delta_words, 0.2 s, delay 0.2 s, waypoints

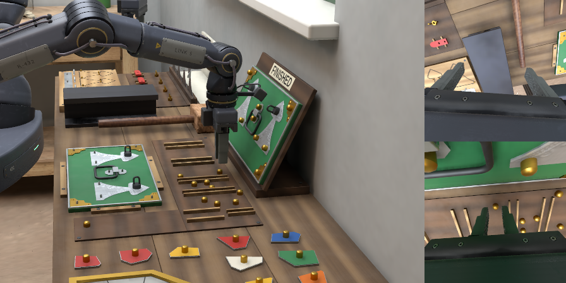R 25 546 1493, 0 100 0, 21 0 -98, 23. L -208 362 1903, 0 100 0, -13 0 -99, 110. Base. Camera 590, 0 32 95, 100 -1 0

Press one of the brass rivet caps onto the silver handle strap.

R right 1 down 26 tipaway 0 L right 0 tipaway 0 B501500500
